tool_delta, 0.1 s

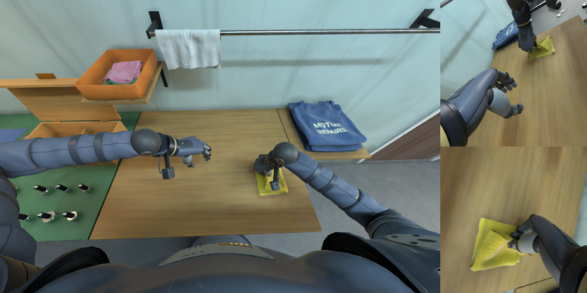R 210 607 279, 49 87 2, -81 45 38, 0, tips 14 40 126, 21 53 126, 3 51 127, -13 47 122, -28 49 109. L -80 492 281, 9 100 5, -87 10 -48, 44, tips 15 -18 124, 21 -76 126, 4 -76 126, -13 -77 122, -28 -78 109. Base. Head -3 54. Camera 1454, 0 81 58, 100 0 0

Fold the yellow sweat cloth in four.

R501503500500500496501t503524491i499485494m501491496r500500500l500500500 L500500500500500500499t500499500i500500500m500500500r500500500l500500500 B500500500 E500500
